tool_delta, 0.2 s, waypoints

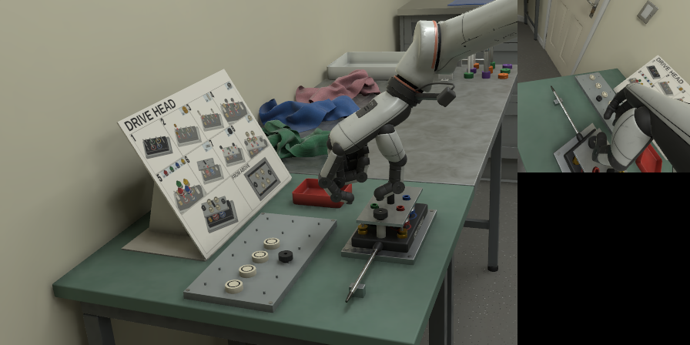R 141 495 1132, 0 100 1, -100 0 -5, 19, tips 23 38 155, 25 94 156, 9 63 98, -14 58 86, -31 57 78. Base. Camera 599, -3 35 94, 100 9 0

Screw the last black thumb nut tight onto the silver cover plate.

R503533496501501482499t501500500i500500500m500499507r500499507l500500503 B500500500
